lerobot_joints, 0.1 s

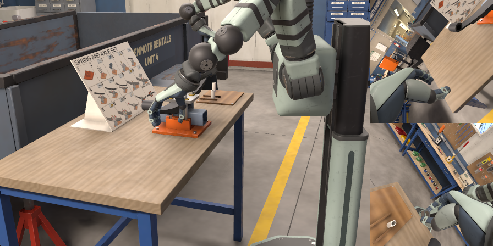R joints 147 14 -41 81 -64 -104 -154, 352 -437 1025, -4 0 -100, -100 9 4, 7, tips 13 25 104, 13 52 106, 5 38 53, -8 36 47. L joints 168 10 -44 116 -36 -22 -37, 433 379 999, 0 0 -100, -97 25 0, 40, tips 37 -22 103, 17 -75 105, 6 -75 107, -11 -74 102. Torso joints 634. Base. Camera 278 1467 1388, 10 -94 -34, -99 -10 -3
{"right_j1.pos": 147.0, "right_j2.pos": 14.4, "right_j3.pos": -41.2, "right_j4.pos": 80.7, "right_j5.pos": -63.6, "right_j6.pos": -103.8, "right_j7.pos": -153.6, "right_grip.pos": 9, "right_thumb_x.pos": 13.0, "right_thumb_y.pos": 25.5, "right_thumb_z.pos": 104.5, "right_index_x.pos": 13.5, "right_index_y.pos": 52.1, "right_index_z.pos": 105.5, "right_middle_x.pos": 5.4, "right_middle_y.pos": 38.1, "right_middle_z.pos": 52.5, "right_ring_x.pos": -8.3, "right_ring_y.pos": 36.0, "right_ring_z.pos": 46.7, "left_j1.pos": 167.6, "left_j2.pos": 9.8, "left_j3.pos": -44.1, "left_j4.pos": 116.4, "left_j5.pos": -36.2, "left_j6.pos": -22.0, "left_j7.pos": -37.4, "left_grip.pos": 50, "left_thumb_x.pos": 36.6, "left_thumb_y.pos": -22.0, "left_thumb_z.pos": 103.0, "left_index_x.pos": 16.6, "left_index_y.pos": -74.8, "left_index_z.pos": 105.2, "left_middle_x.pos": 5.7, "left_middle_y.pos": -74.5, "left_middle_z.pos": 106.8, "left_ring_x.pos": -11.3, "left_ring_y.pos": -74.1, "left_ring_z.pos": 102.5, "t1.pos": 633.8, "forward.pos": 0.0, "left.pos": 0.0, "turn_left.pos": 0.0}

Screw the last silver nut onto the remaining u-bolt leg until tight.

{"right_j1.pos": 149.4, "right_j2.pos": 4.7, "right_j3.pos": -40.4, "right_j4.pos": 91.8, "right_j5.pos": -67.2, "right_j6.pos": -97.8, "right_j7.pos": -149.5, "right_grip.pos": 0, "right_thumb_x.pos": 13.9, "right_thumb_y.pos": 36.8, "right_thumb_z.pos": 101.2, "right_index_x.pos": 15.0, "right_index_y.pos": 40.8, "right_index_z.pos": 102.0, "right_middle_x.pos": 5.4, "right_middle_y.pos": 38.1, "right_middle_z.pos": 52.4, "right_ring_x.pos": -8.3, "right_ring_y.pos": 36.0, "right_ring_z.pos": 46.6, "left_j1.pos": 167.5, "left_j2.pos": 9.8, "left_j3.pos": -44.2, "left_j4.pos": 116.5, "left_j5.pos": -36.2, "left_j6.pos": -21.8, "left_j7.pos": -37.5, "left_grip.pos": 50, "left_thumb_x.pos": 36.7, "left_thumb_y.pos": -21.9, "left_thumb_z.pos": 102.9, "left_index_x.pos": 16.2, "left_index_y.pos": -74.0, "left_index_z.pos": 105.1, "left_middle_x.pos": 6.0, "left_middle_y.pos": -73.6, "left_middle_z.pos": 106.6, "left_ring_x.pos": -11.2, "left_ring_y.pos": -74.7, "left_ring_z.pos": 102.5, "t1.pos": 634.7, "forward.pos": 0.0, "left.pos": -0.1, "turn_left.pos": 0.0}
